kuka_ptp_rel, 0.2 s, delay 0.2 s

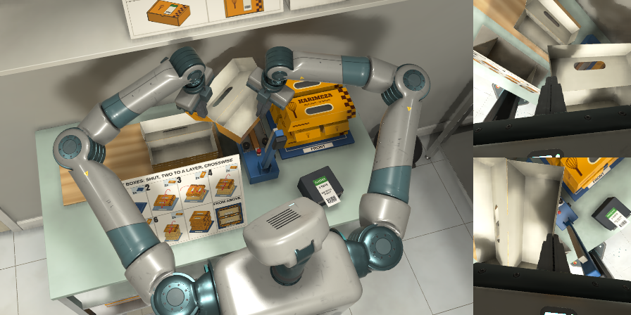R joints 106 34 -88 107 -79 90 124, 582 -118 380, 10 7 -99, -76 -63 -12, 1. L joints 98 25 -73 98 97 -100 122, 605 60 413, 9 -14 -99, 73 -67 16, 0. Torso joints 849. Base. Camera -165 203 1578, 45 -15 -88, -26 -97 3

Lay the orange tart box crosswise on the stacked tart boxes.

R: GRIP(0.0)
L: PTP_REL {A1 0.04, A2 0.07, A3 0.05, A4 0.09, A5 0.07, A6 -0.05, A7 0.05}
L: GRIP(22.0)
